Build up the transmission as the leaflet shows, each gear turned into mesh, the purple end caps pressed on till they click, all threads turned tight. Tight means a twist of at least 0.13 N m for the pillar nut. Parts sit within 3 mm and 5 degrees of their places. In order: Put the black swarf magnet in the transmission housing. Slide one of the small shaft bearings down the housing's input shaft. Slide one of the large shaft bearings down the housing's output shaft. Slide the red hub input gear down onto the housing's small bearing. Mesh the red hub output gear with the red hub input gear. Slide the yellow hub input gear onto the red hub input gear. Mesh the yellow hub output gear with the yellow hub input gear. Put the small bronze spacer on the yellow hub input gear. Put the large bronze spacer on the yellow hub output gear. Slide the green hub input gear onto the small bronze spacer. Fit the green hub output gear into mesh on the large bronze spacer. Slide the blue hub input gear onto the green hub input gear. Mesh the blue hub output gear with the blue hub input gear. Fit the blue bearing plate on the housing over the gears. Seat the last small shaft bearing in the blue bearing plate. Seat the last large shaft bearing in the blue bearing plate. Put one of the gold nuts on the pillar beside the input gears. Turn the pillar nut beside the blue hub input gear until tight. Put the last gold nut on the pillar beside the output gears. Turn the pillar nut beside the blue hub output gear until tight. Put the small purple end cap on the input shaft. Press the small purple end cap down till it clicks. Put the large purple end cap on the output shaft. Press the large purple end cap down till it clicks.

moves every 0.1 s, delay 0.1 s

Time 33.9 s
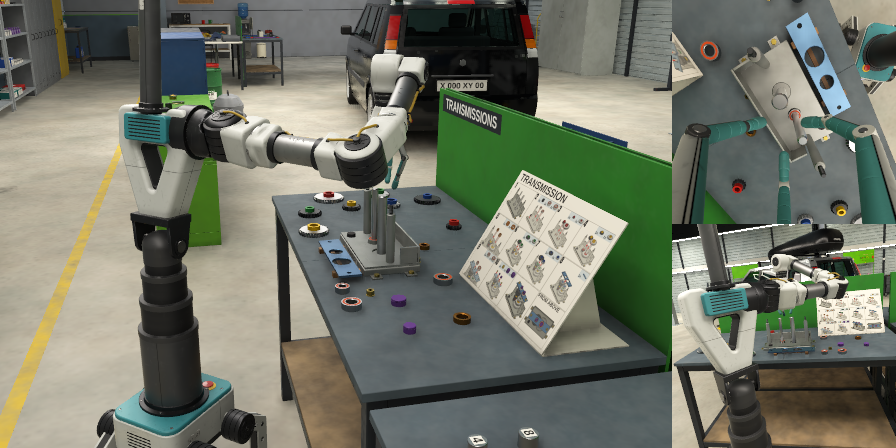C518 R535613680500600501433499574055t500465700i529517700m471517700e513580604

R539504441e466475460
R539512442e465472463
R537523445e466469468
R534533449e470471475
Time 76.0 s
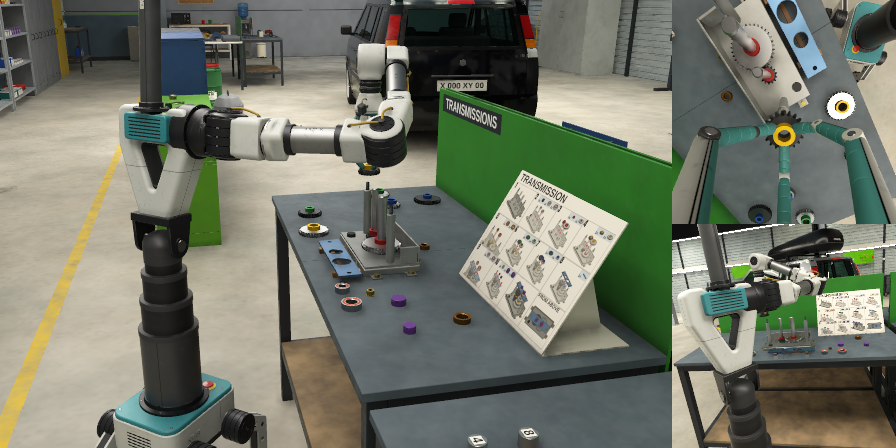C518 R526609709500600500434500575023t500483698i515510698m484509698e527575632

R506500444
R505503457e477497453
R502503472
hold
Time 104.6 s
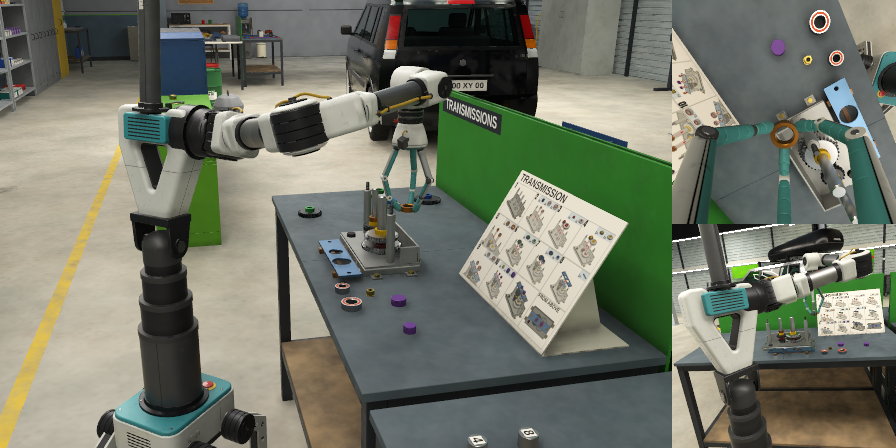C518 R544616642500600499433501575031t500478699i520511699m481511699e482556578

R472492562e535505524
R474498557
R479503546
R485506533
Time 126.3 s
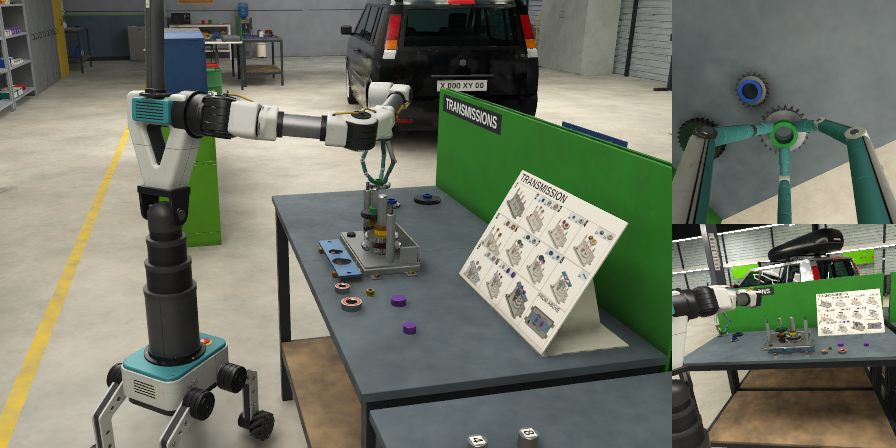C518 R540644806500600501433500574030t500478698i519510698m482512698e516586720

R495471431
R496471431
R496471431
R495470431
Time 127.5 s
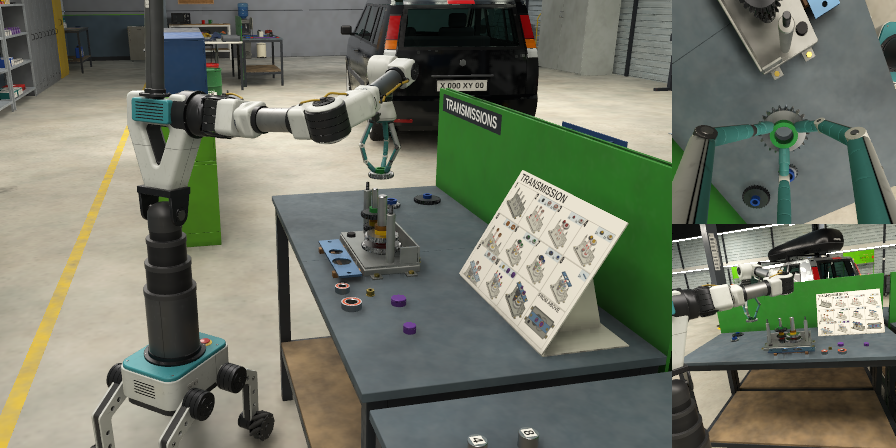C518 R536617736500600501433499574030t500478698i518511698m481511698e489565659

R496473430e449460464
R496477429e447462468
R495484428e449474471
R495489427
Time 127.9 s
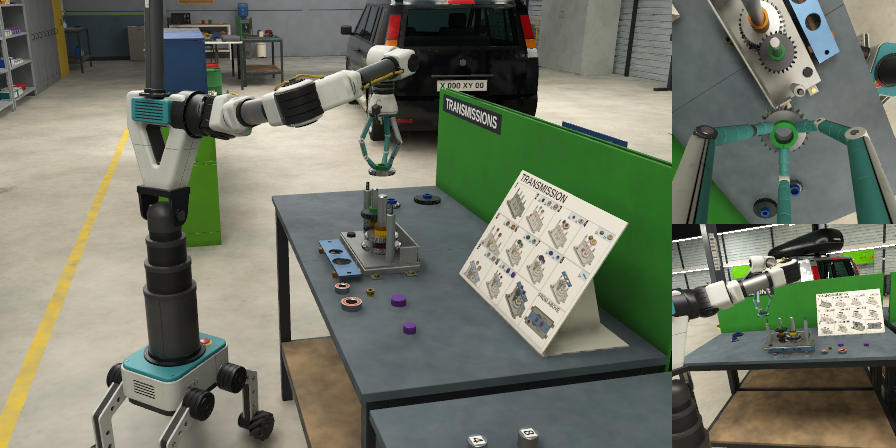C518 R535610716500600500433500574030t500478698i518511698m481511698e476555650

R495493427
R495496427
R496499430e466507482
R496500436
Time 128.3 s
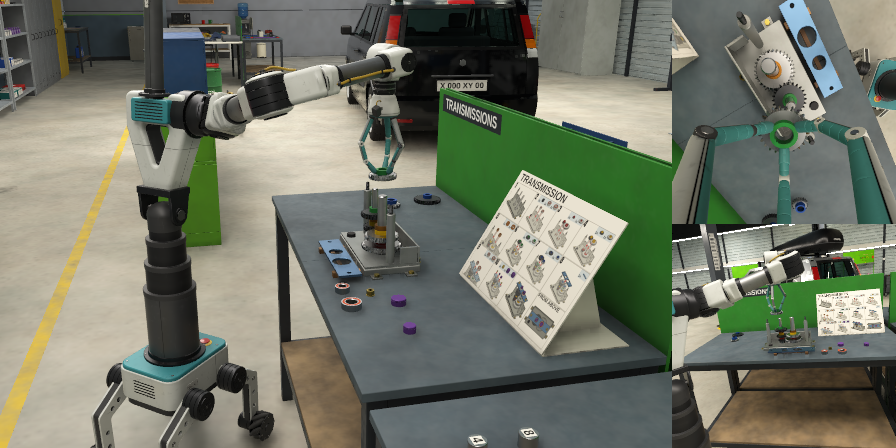C518 R533608692500600501433499574030t500478698i518511698m481511698e460550642

R496502449499500500500
R497502462
R497501479
R498500491
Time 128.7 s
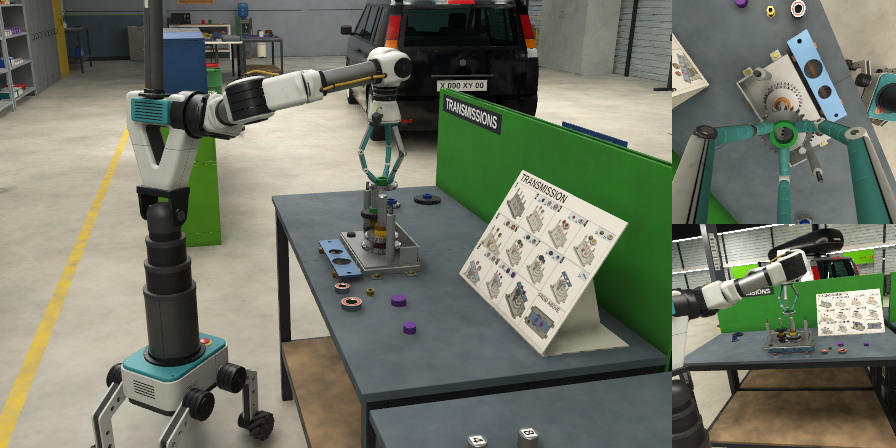C518 R532609673500600501433499574030t500478698i518511698m481511698e450552637

hold
R499497501
hold
hold
hold
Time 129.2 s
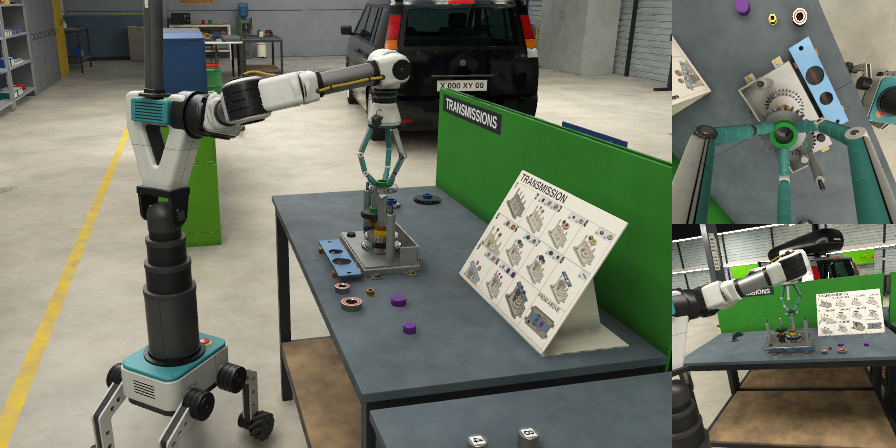C518 R532610671500600500433500574030t500478698i518511698m481511698e449552637

hold
R499497502
R499497503
hold
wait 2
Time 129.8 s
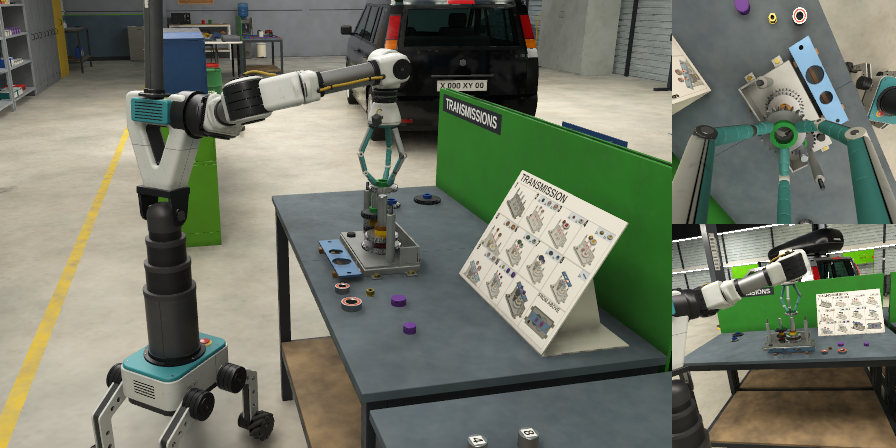C518 R532610671500600500433500574030t500478698i518511698m481511698e450552637

hold
R498504501
R498512501
R498519501
R498524501500501500500
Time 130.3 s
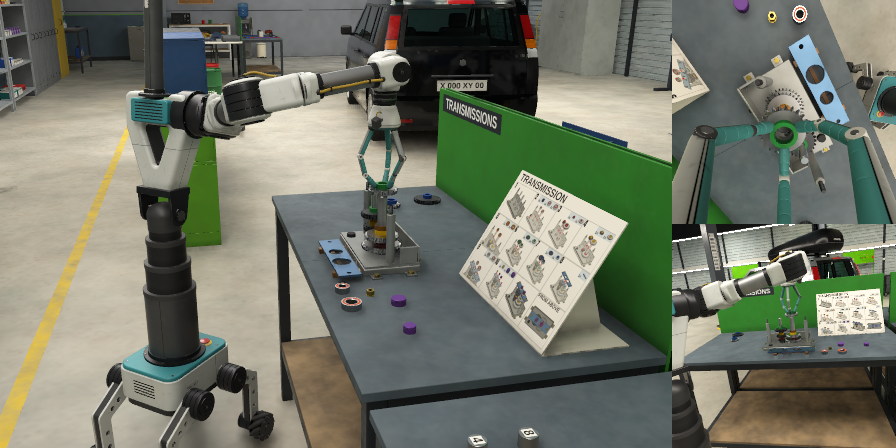C518 R532612671500600500433500574030t500478698i518511698m481511698e449553637

R498531501e503517497
R498539501500502500500
R499538501
R499533501
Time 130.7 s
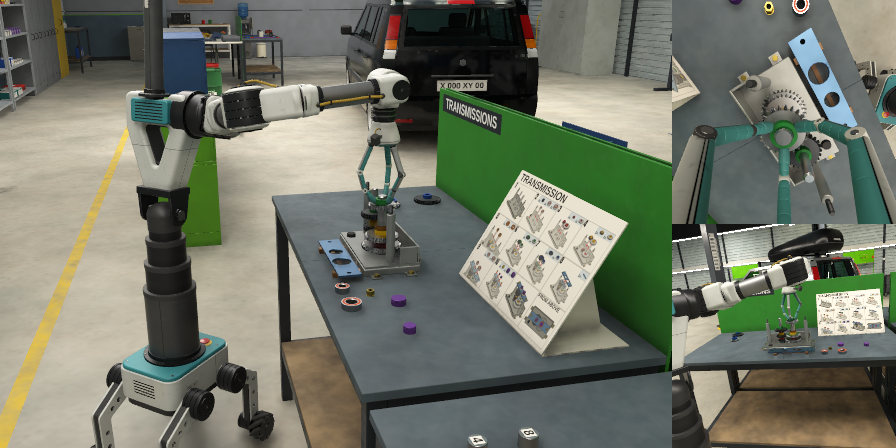C518 R532624671500600500434500575030t500478698i518511698m481511698e449557636

R498524501
R498518501t500519494i473486489m526485489
R498510501t500506498i491495497m509495497
Rt500499500i501500500m500501500
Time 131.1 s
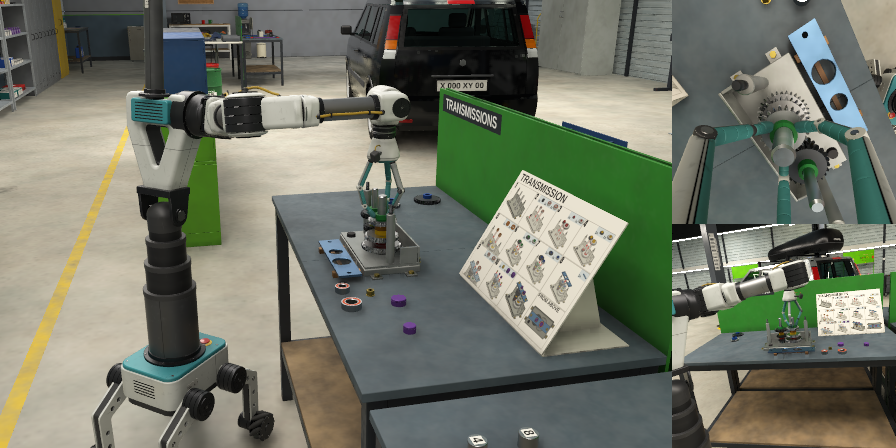C518 R532633671500600500435500576031t500478698i518511698m481511698e449560635

R499498501t500499500i501501500m499501500
Rt500499500i501501500m499501500
Rt500499500i502501500m499501500
Rt500497500i503502500m497502500
hold
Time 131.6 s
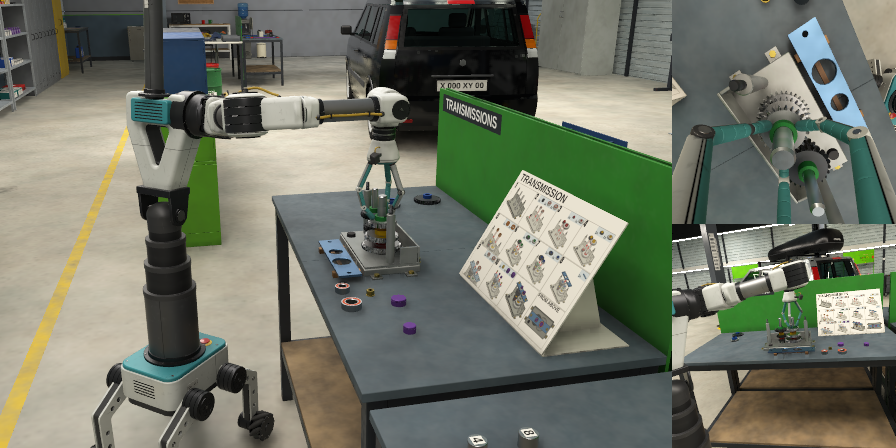C518 R532633671500600500435500576037t500475698i521512699m479512699e449560635

Ri503502500m497502500
Rt500498501
Rt500498501i502501501m498501501
R499499500t500498501
hold
Ri501500500
hold
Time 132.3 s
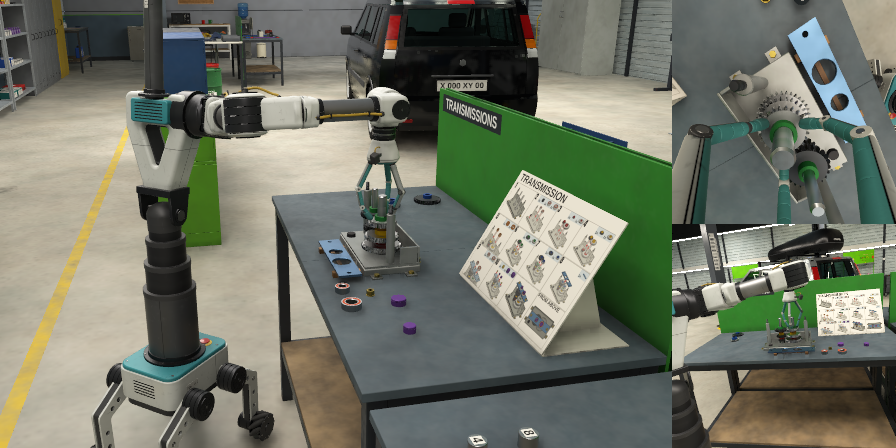C518 R531633671500600500435500576047t500470699i526515700m474515700e449560635

hold
R499485501t500501500i499499500m501499500
R500470501t500508498i489494497m510494497e504494502
R501454503t500518495i477487493m522487493e506488504
R502447508t500527491i467481486m533481486e510485507
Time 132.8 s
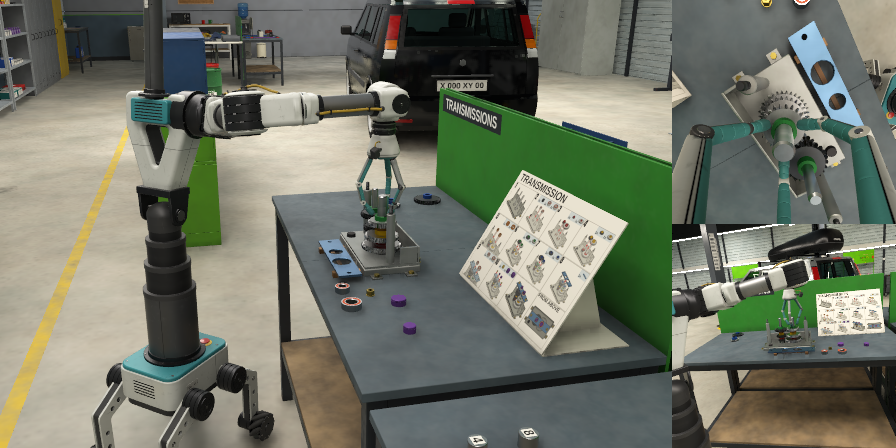C518 R532628671500600500435500576033t500476698i520511698m480511698e449559635

R506452519t500494502i508505503m492505503e518484511
R512462532t500489504i511505504m488508504e528487514
R518477549i514506504m483510506e540491519
R523493560t500497501i505502501m495503501e548497523
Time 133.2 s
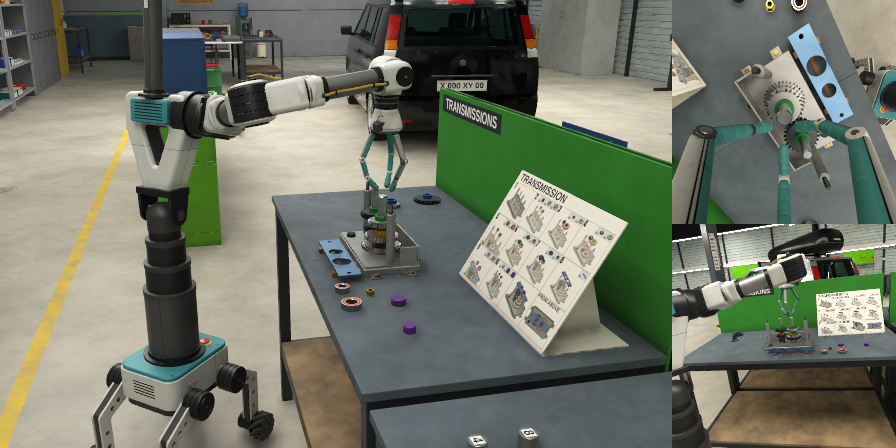C518 R534613677500600500435500576038t500474699i522513700m479513699e452554638

R526506565i499500500e552502527
R526517566m501499500e552507528
R525525565e551511530
R524529564e549514531
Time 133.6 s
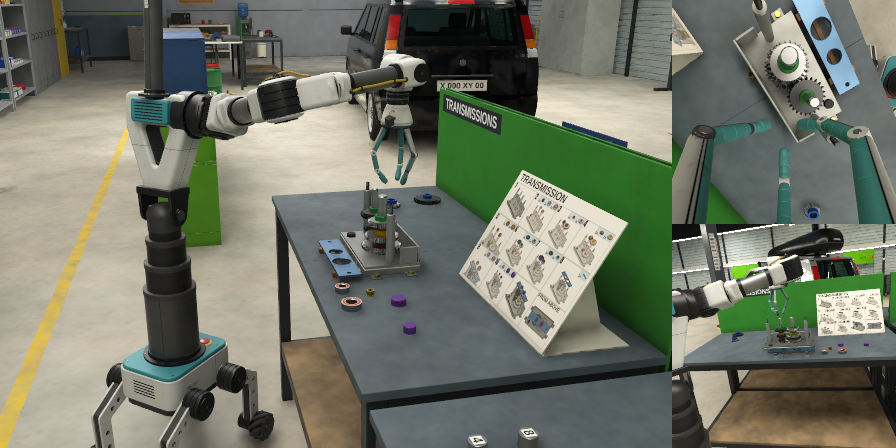C518 R543616698499600500435500576041t500473700i523513700m477514700e468553645

R523531563e548516534
R523532562e547519537
R523532562500499499500e545522539
R523532562
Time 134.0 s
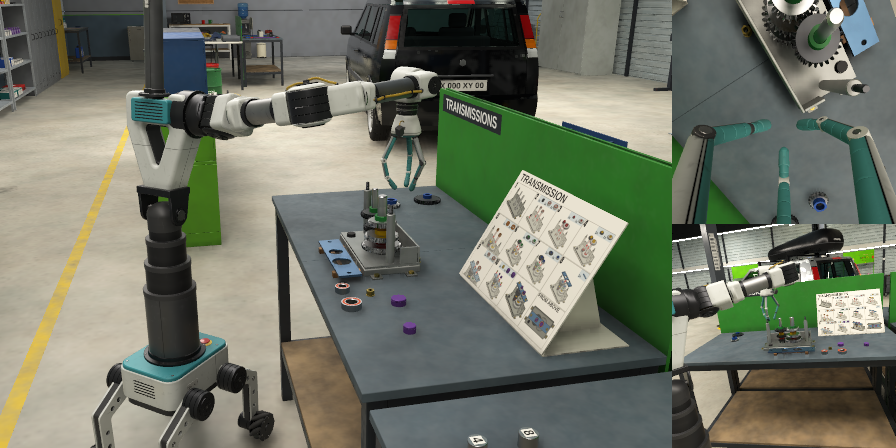C518 R552626718499600500435500576040t500473700i523513700m477513700e484558656

R523532562
R523531561
R523531560
R521529557
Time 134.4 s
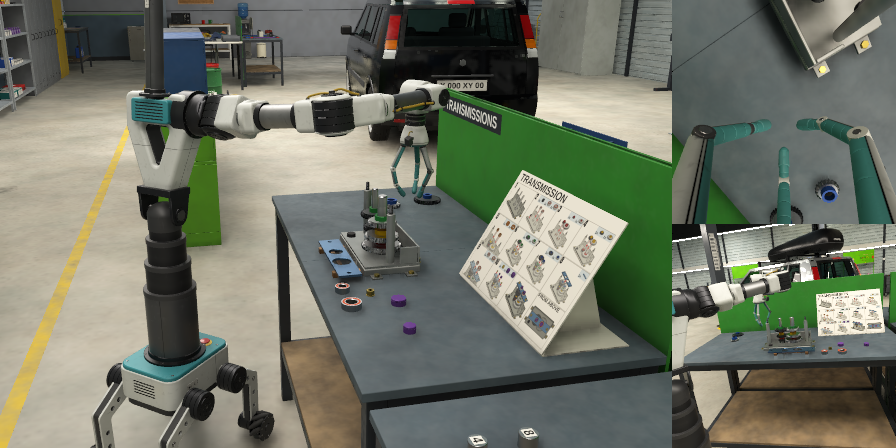C518 R560637738499600499434500575040t500473700i523513700m477513700e498566670

R518525549
R513519538
R508511523
hold
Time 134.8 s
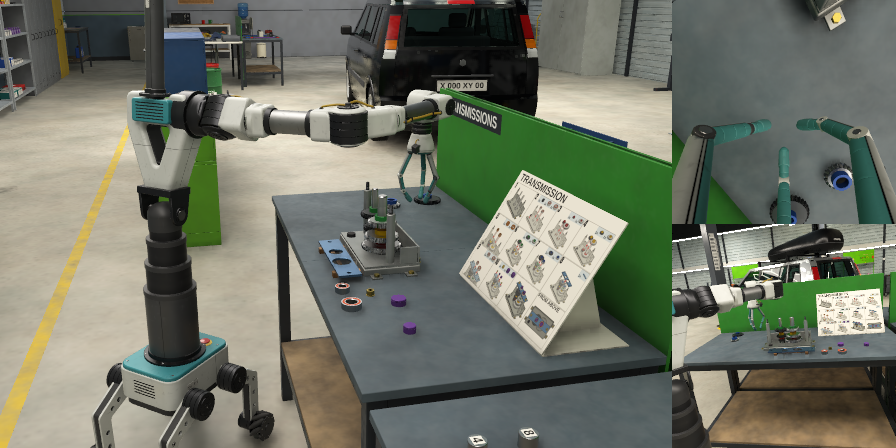C518 R567646754499600499434500575040t500473700i523513700m477513700e508575685

hold
R498498500
hold
hold
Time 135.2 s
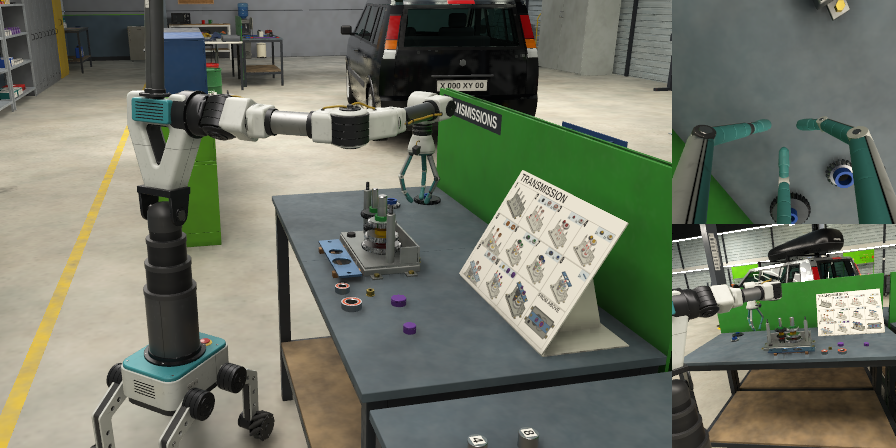C518 R567647756500600500434500575040t500473700i523513700m477513700e509577687

hold
hold
R498498499
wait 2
B503503500
B513511501
B525522501
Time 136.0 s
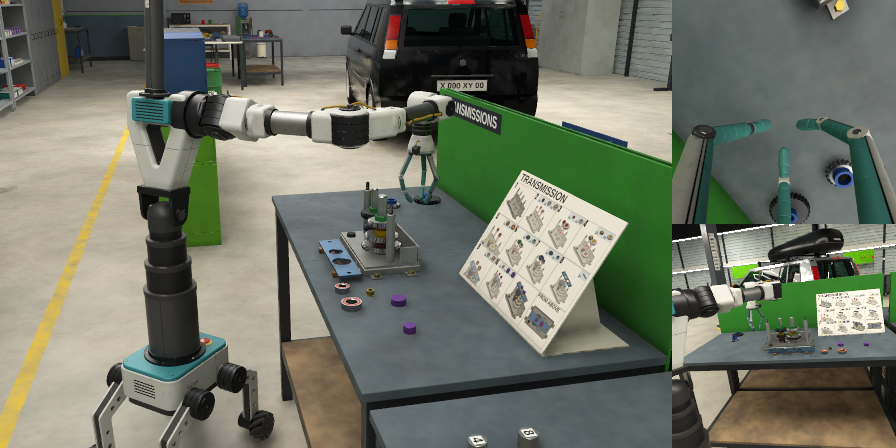C518 R567647756500600500434500575040t500473700i523513700m477513700e509577688

B534529501
B536531501
B530525501
B518514501
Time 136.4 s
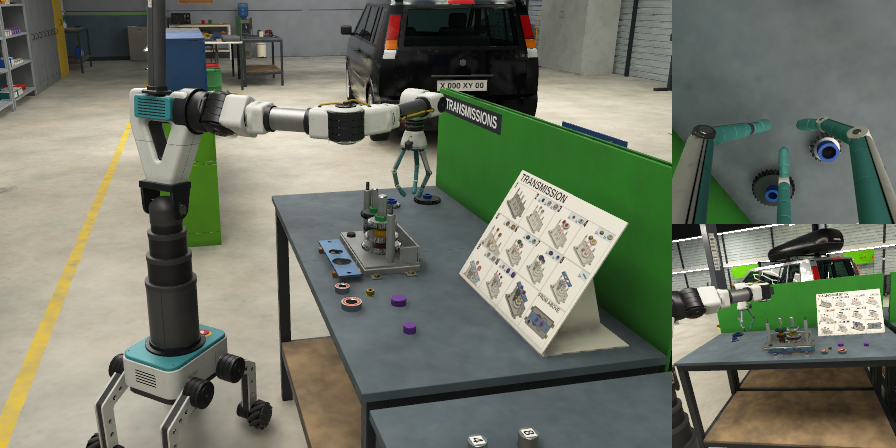C518 R562646777500600499434501575040t500473700i523513700m477513700e505577707

hold
hold
hold
hold
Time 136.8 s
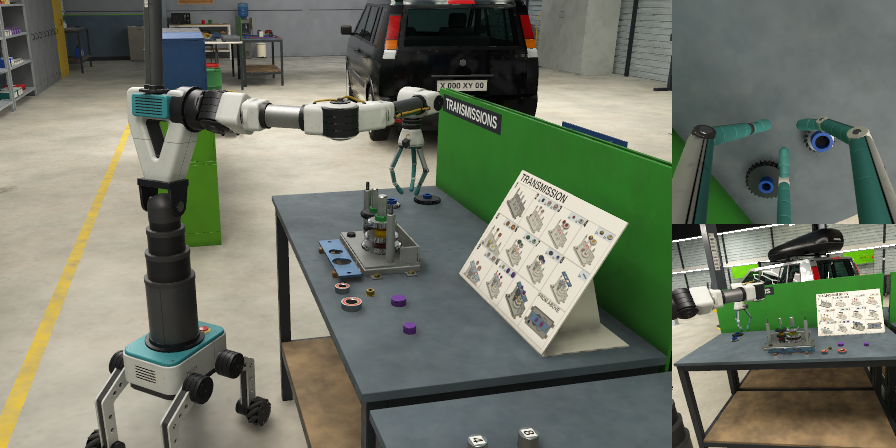C518 R563646778500600500434500575040t500473700i523513700m477513700e505577709

hold
hold
hold
hold
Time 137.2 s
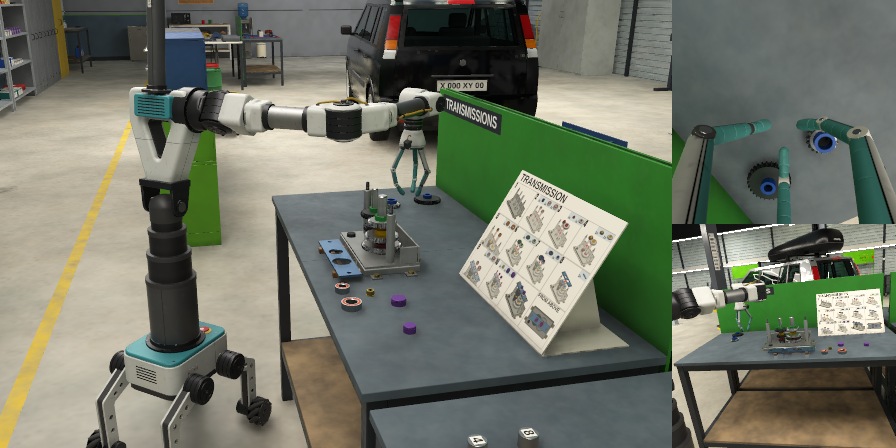C518 R563647778500600500434500575040t500473700i523513700m477513700e505577709

hold
hold
R504498509
R511497521
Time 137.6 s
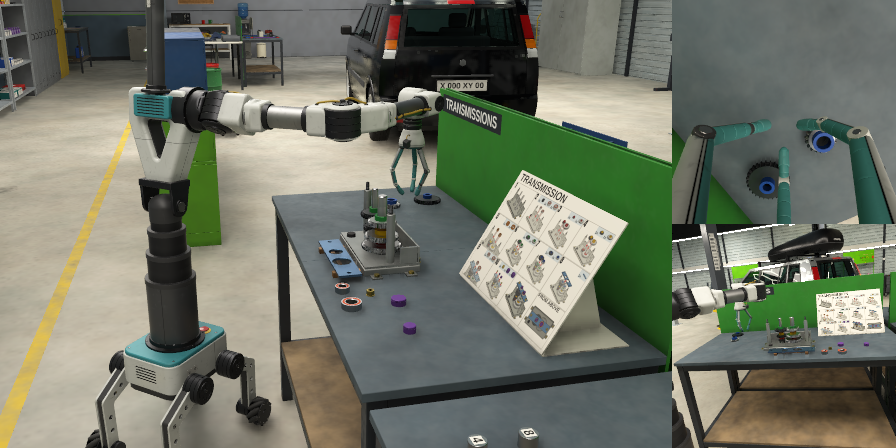C518 R563647778500600500434500575040t500473700i523513700m477513700e505577709

R520496536
R527496546
R530496551
R530497551
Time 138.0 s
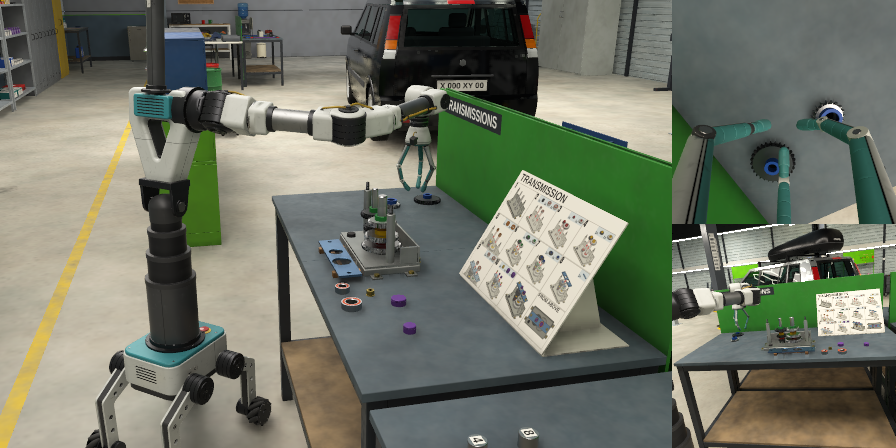C518 R570646789499600500434500575040t500473700i523513700m477513700e509582721

R525503545
R520509537
R513514525
R508516515
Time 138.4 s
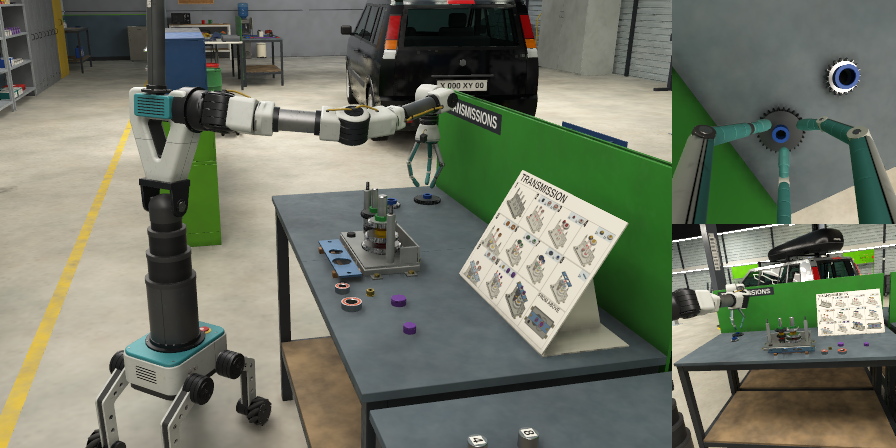C518 R579648804499600500434499575040t500473700i523513700m477513700e512586743

R503512506
hold
R499501500
hold
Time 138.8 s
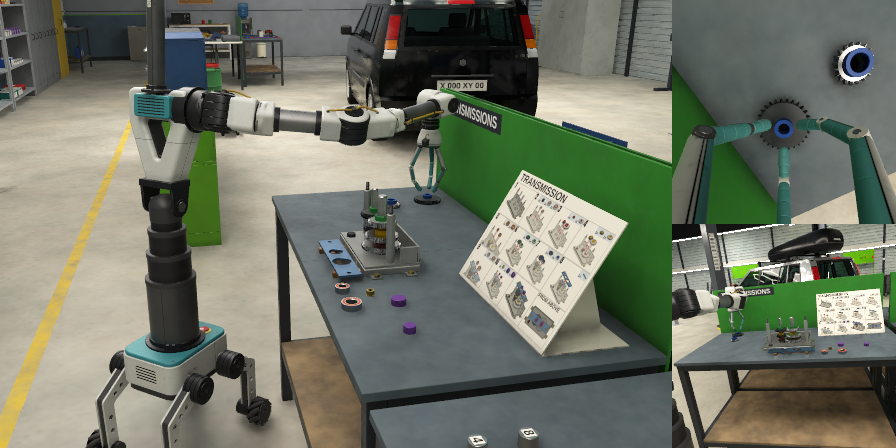C518 R581652806500600500434500575040t500473700i523513700m477513700e512587748

hold
hold
R497505499
R497513500
R497517499
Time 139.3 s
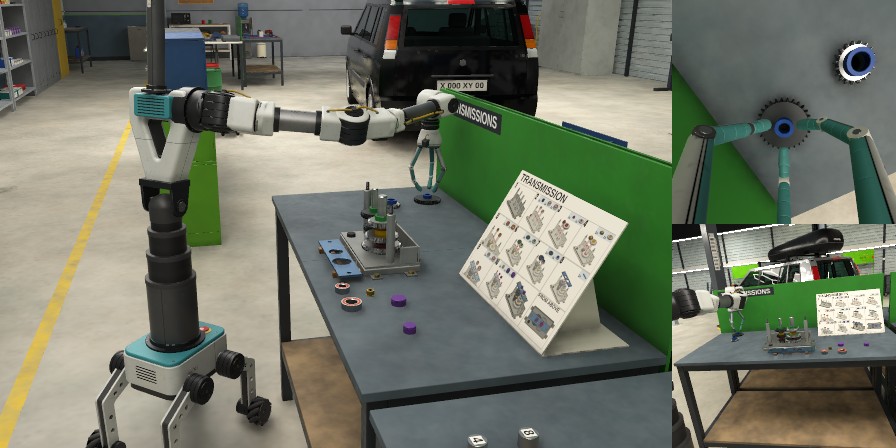C518 R581652807500600500434500575040t500473700i523513700m477513700e512587748

R498516500
R498510499
hold
hold
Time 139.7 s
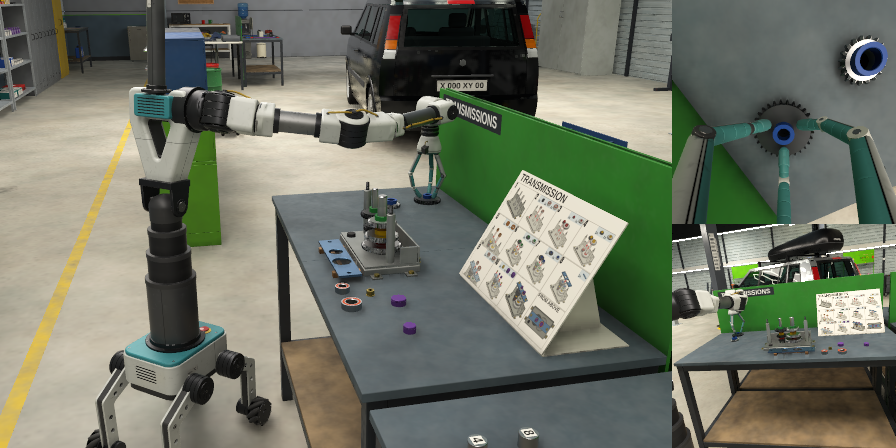C518 R581658807500600500434500575040t500473700i523513700m477513700e512589748

Rt500503500i497498500m503498500
Rt500509500i492495500m508496500
Rt500503499i496497499m504498499
Rt500513496i483490494m517490494
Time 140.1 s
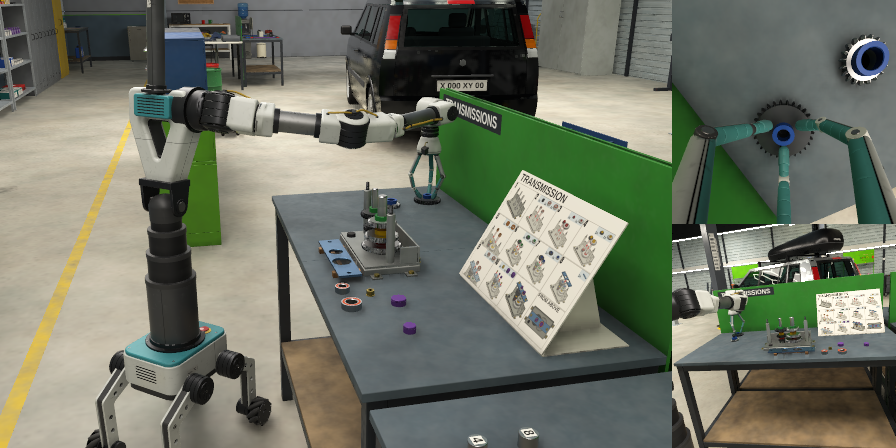C518 R581658807500600500434500575033t500477700i520511700m480511700e512589748

Rt500524491i470483486m530483486
Rt500532488i461477480m539477480
Ri462478480
Rt500527490i466480483m535480483
Rt500520493i473484488m527484488
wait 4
R497497500
